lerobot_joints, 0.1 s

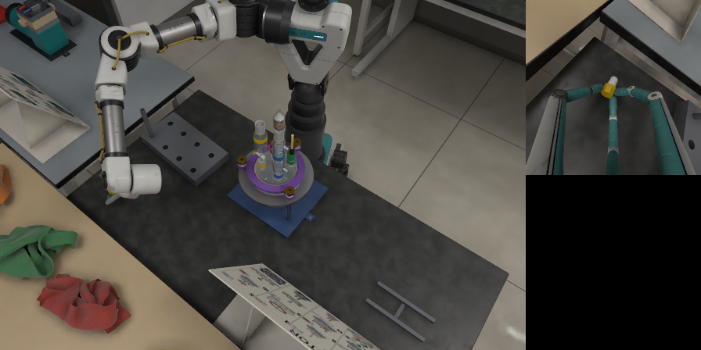R joints 112 44 -126 76 -103 97 48, 580 -480 30, -20 -64 -74, -95 30 0, 17, tips 0 -28 202, 9 3 199, -7 3 199. Torso joints 222. Base. Camera 1116 190 1130, -54 -18 -82, -29 96 -2
{"j1.pos": 112.3, "j2.pos": 44.3, "j3.pos": -125.9, "j4.pos": 76.2, "j5.pos": -103.3, "j6.pos": 97.1, "j7.pos": 47.6, "grip.pos": 10, "thumb_x.pos": 0.0, "thumb_y.pos": -28.4, "thumb_z.pos": 201.7, "index_x.pos": 8.9, "index_y.pos": 3.1, "index_z.pos": 198.6, "middle_x.pos": -6.7, "middle_y.pos": 3.1, "middle_z.pos": 198.7, "t1.pos": 221.6, "forward.pos": 0.0, "left.pos": 0.0, "turn_left.pos": 0.0}

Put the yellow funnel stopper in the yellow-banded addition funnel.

{"j1.pos": 114.9, "j2.pos": 45.4, "j3.pos": -124.4, "j4.pos": 78.8, "j5.pos": -101.5, "j6.pos": 99.0, "j7.pos": 47.3, "grip.pos": 1, "thumb_x.pos": 0.0, "thumb_y.pos": -19.1, "thumb_z.pos": 199.5, "index_x.pos": 8.6, "index_y.pos": -1.5, "index_z.pos": 197.6, "middle_x.pos": -5.6, "middle_y.pos": -4.9, "middle_z.pos": 196.7, "t1.pos": 221.6, "forward.pos": 0.0, "left.pos": 0.0, "turn_left.pos": 0.0}
